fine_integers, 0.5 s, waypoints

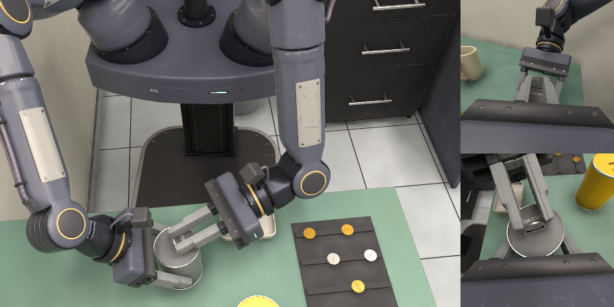R 568 14 42, -15 69 -70, 98 20 0, 73. L 565 20 109, 44 -87 -23, -89 -45 0, 21. Camera 951 120 832, -61 -3 -79, -4 100 -1
56799,1440,4229,-15470,-19018,-6412,7322,56508,2024,10883,17526,-10770,13826,2061

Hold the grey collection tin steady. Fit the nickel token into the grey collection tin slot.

56795,1454,4193,-15587,-18987,-6454,6800,56518,2004,10270,17588,-10824,13771,0
